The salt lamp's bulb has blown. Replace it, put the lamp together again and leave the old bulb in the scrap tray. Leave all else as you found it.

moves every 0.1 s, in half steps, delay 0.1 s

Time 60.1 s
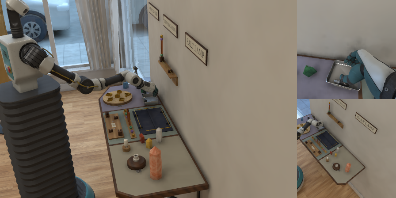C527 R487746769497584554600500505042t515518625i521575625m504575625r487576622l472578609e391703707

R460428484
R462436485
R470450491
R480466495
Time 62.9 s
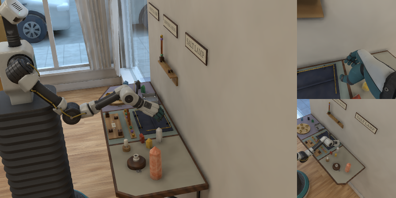C527 R497728652519584551594500465042t515518625i521575625m504575625r487576622l472578609e388709635

B499494491
hold
hold
hold
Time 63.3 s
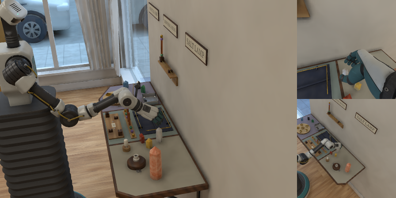C527 R497728646520584551593500463042t515518625i521575625m504575625r487576622l472578609e386709629

hold
hold
hold
hold
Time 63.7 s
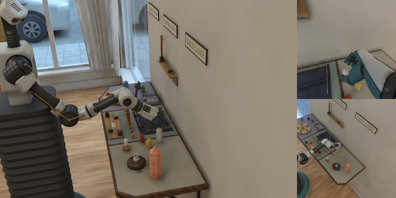C527 R497728645520584551593500463042t515518625i521575625m504575625r487576622l472578609e386709628

hold
R490496499497492497500
R482496493494482497500
R467498485489470495500
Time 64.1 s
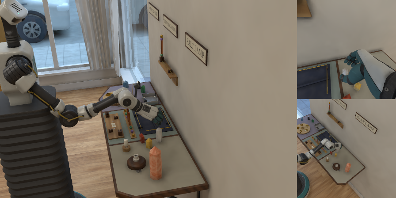C527 R496728645519584550594499467042t515518625i521575625m504575625r487576622l472578609e386710627

R459496482486458492500
R450498477484448490500
R446496475483442489500
R442496477480440489500
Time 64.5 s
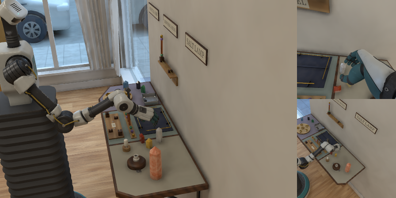C527 R487728640508589545600491499042t515518625i521575625m504575625r487576622l472578609e383712618

R440496478480438489500
R440498478480438489500
R442498477480440489500
R440498475480438489500
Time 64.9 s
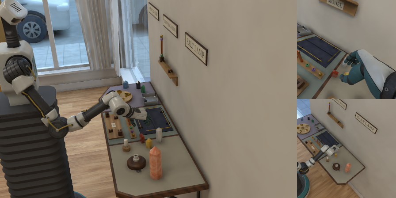C527 R475729634499594533589486544042t515518625i521575625m504575625r487576622l472578609e379712604

R440498475481438490500
R440498478481440490500
R443502481481440490500
R453510485481444490500
